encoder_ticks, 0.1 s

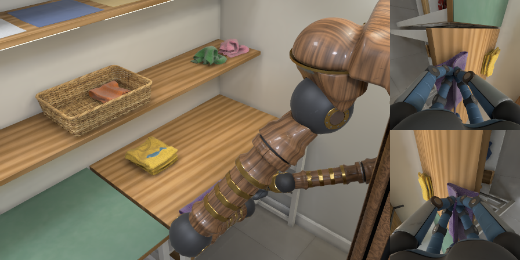R joints -45 -20 9 94 -50 -37 -66, 554 -108 51, 83 0 -56, -39 71 -58, 2, tips 0 -9 180, 10 4 179, 0 12 181, -11 -2 183. L joints 58 45 -142 98 -25 -65 -31, 555 128 53, 75 -1 -66, 47 71 53, 0, tips 0 6 181, 11 -5 178, 2 -13 184, -10 -3 181. Torso joints 580. Base. Camera -210 918 1196, 59 -59 -55, -72 -69 -3
1536,1818,2155,3117,1474,1631,1303,2,0,-9,180,10,4,179,0,12,181,-11,-2,183,2707,2555,434,3168,1759,1309,1694,0,0,6,181,11,-5,178,2,-13,184,-10,-3,181,580,0,0,2048

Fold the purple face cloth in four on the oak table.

1550,1811,2133,3096,1393,1647,1380,0,0,25,155,-33,0,141,0,-37,139,39,0,138,2712,2543,415,3155,1728,1303,1715,0,0,-31,154,-30,0,143,0,41,139,37,0,139,580,0,0,2048
